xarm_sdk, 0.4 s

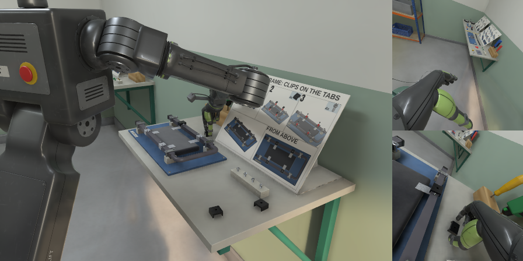R 531 -250 22, 0 0 -100, 83 56 0, 24, tips 15 19 125, 15 74 125, 6 44 74, -9 40 66, -21 39 59. L 333 481 368, 57 -50 -65, -45 -85 27, 96, tips 15 12 123, 21 -106 124, 4 -106 125, -13 -107 122, -28 -104 102. Base. Camera -515 -598 467, 87 33 -37, 36 -93 0
right.set_servo_cartesian([530.7, -250.1, 22.4, 179.8, 0.3, 124.0])
right.set_gripper_position(217)
right.move_thumb(15.2, 19.2, 124.5)
right.move_index(15.2, 73.8, 125.1)
right.move_middle(6.2, 43.5, 73.9)
right.move_ring(-9.5, 39.7, 66.4)
right.move_little(-20.9, 39.1, 59.3)
left.set_servo_cartesian([332.9, 481.0, 367.7, 157.6, -45.7, -11.5])
left.set_gripper_position(850)
left.move_thumb(15.0, 12.0, 123.1)
left.move_index(21.1, -105.6, 124.2)
left.move_middle(4.0, -106.2, 125.3)
left.move_ring(-12.6, -106.9, 121.5)
left.move_little(-28.2, -104.4, 102.2)
base.move(0.0, 0.0, 0.0)

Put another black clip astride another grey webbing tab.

right.set_servo_cartesian([531.0, -250.1, 17.5, 179.8, 0.3, 123.6])
right.set_gripper_position(215)
right.move_thumb(14.8, 18.8, 124.5)
right.move_index(15.1, 73.7, 125.1)
right.move_middle(6.7, 43.6, 74.0)
right.move_little(-21.2, 39.2, 59.1)
left.set_servo_cartesian([332.9, 480.9, 367.7, 157.7, -45.8, -11.5])
base.move(-0.1, 0.0, 0.0)
